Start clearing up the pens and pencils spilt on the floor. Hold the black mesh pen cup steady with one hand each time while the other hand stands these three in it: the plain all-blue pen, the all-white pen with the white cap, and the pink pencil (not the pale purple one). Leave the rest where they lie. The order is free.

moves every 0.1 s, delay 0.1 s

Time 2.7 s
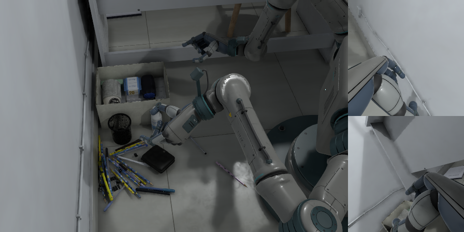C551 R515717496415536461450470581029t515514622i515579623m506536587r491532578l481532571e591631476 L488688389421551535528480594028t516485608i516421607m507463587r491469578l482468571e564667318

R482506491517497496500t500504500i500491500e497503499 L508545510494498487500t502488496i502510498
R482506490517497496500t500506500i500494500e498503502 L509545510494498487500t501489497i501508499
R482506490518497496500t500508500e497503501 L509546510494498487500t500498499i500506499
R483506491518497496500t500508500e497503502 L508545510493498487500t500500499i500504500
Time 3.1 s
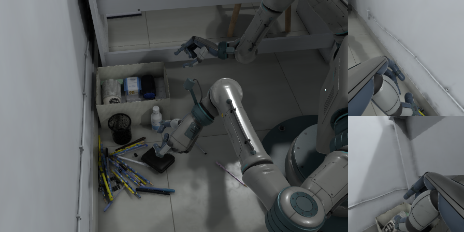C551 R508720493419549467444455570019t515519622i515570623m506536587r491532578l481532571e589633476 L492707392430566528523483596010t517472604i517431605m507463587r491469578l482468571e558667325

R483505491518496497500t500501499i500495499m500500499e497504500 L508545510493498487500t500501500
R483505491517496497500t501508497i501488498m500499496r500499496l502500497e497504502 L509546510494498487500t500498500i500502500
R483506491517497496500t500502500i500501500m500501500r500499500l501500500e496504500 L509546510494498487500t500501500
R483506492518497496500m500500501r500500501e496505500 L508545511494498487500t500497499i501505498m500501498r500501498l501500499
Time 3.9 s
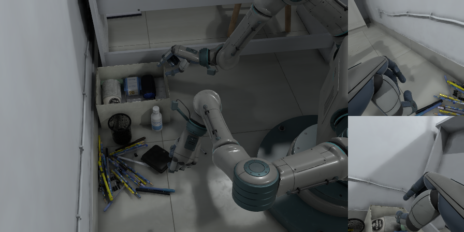C551 R492727485430571495431434530012t515526622i515569623m506536587r491532578l481532570e586637476 L501751401463593506512499599005t517470604i518436604m506464586r491469578l482468570e544677348

R483507490517496497500e494508496 L508541510495499489500
R484507490518496496500e494508497 L506532507496499492500i500499500
R483507490518497496500e494509501 L503520504498499495500
R482507490517497497500e493510504 L501507502
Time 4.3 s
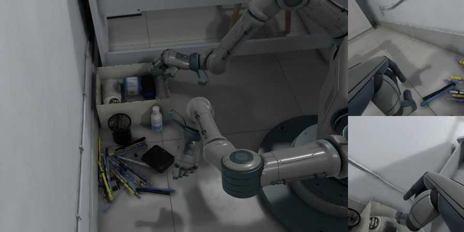C551 R484731482434575510426433508012t515526622i515569623m506536587r491532578l481532570e583641475 L504765404475597499510503599005t517469604i518435605m506464587r491469578l481468570e541684357

R482507490518497497500e493512502
R482507490518497496500e493512496
R481508489518496496500e492514495
R481508489517496497500e491516498
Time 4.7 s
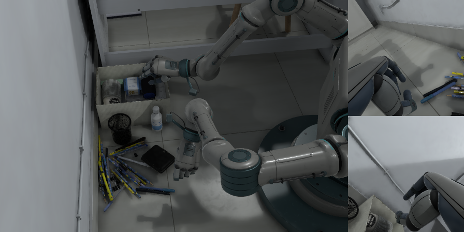C551 R476734478438573528422439486012t515526622i515569623m506536587r491532578l481532570e579647475 L504766404475597499510503599005t517469604i518435605m506464587r491469578l481468570e541684357

R481509489517497497500e491518499
R480509489518497496500e491520498
R482508489516497497500e492519499
R486506492512497498500e494516500
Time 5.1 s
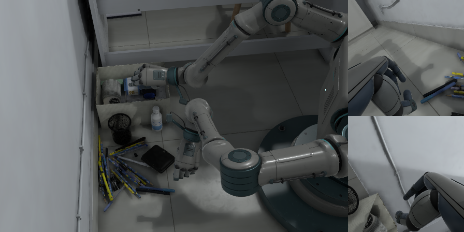C551 R467738474440568543420450468012t515526622i515569623m506536587r491532578l481532570e575655474 L504766404476597499510503599005t517469604i518435605m506464587r491469578l481468570e541684357

R491504495507498499500e496511500
Re498505501
R499500500501500500500
hold
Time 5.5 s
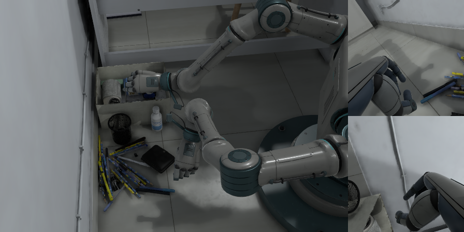C551 R465739473440566546420453463012t515526622i515569623m506536587r491532578l481532570e574658474 L504766404475597499510503599005t517469604i518435605m506464587r491469578l481468570e541684357

hold
hold
R500502500 L500502500
R500508500e500508500 L500508500e500509499
R500516500e500516500 L500516500e500518499
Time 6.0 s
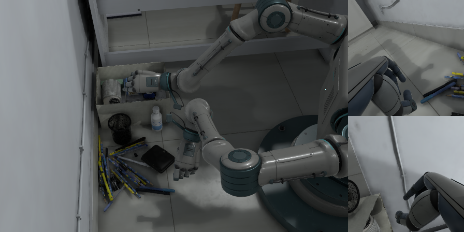C551 R465740473440565547420453463012t515526622i515569623m506536587r491532578l481532570e574660474 L504767404475597499510503599005t517469604i518435605m506464587r491469578l481468570e541686357

R500523500e500521500 L500523499e500522500
R500524500e499523500 L500525500e500522501
R500522500e499521500 L500522500e500521501
R500518500e500518500 L500517500e500518500
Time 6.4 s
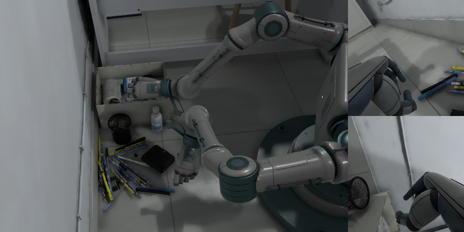C551 R465750473440565546420453463012t515526622i515569623m506536587r491532578l481532570e574669474 L504777404476597499510503599005t517469604i518435605m506464587r491469578l481468570e541696357

R500517500e500518500 L500517500e500517500
R500518500e500518500 L500519500e500519500
R500519500e500518500 L500519500e500519500
R500516500e500517500 L500516500e500517500
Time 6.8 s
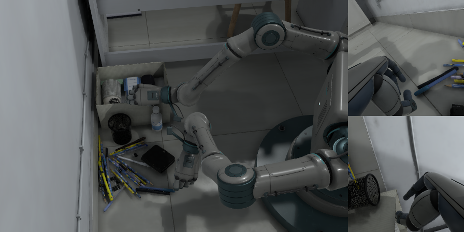C551 R465759473440565547420453463012t515526622i515569623m506536587r491532578l481532570e574677474 L504786404476597499510503599005t517469604i518435605m506464587r491469578l481468570e541704357

R500513500e502514500 L500512500e500514499
Re502508500 L500506500e500509499
R500501500
hold
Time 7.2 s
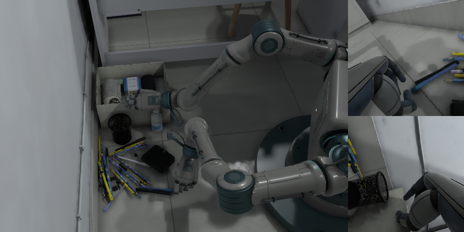C551 R465762473440565547420453463012t515526622i515569623m506536587r491532578l481532570e575681474 L504789404475597499510503599005t517469604i518435605m506464587r491469578l481468570e541708357

hold
hold
R496511498500502500500e496513502 L496510499
R492521496499503500500e493525502 L493519498
